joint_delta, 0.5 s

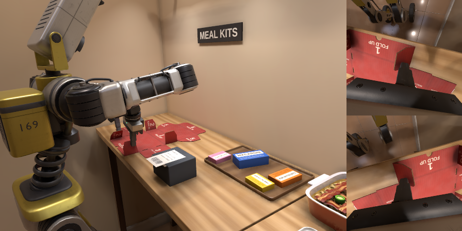R joints 96 8 -109 110 -97 58 -66, 324 74 905, 4 24 -97, 19 95 24, 0. L joints 76 74 -88 115 94 -75 28, 365 280 906, -4 -24 -97, 19 95 -24, 0. Torso joints 424. Base. Camera -172 -828 1311, 60 75 -28, 76 -64 -7

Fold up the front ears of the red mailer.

R467462483450476485499500 L469473486503465536530500 B500500500
